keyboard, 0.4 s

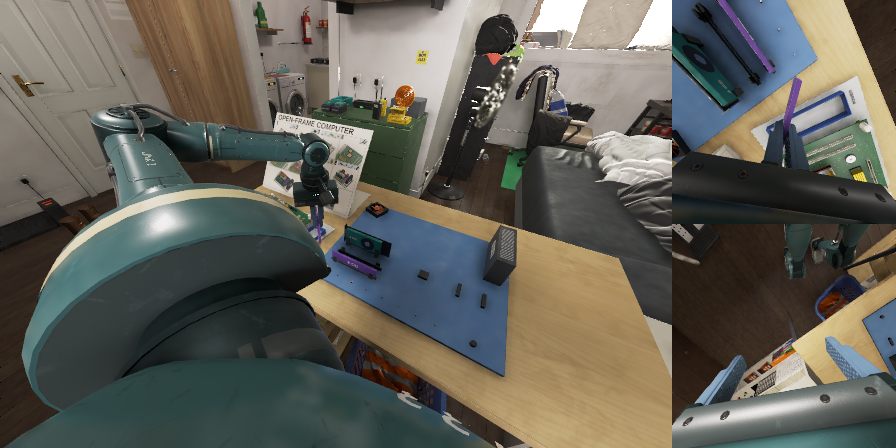R 397 202 -148, 0 100 1, -54 -1 84, 110. L -52 403 489, 0 100 0, -99 0 -15, 5. Base. Head 57 40. Camera 497, 0 64 77, 100 0 0

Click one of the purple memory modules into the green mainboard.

L> a40 f1 w22 e17 x5
